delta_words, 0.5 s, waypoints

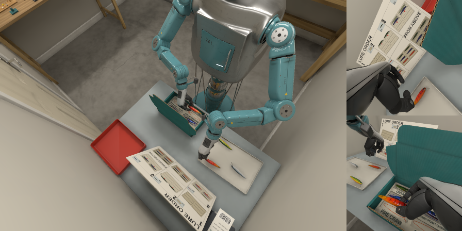R 8 906 447, 51 84 -16, -60 21 -77, 4, tips 15 32 124, 16 59 126, 7 45 66. L 85 889 173, 22 96 -15, 63 -3 78, 13, tips 17 -27 106, 17 -66 108, 7 -44 74. Base. Camera 1005, -10 91 40, 99 11 0

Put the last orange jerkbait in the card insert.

R down 15 tipaway 0 close 4t500507498i501492498m500500500 L left 3 down 56 near 20 tipnear 3 ccw 6 tipright 1 close 1t500500500i500500500m500500499
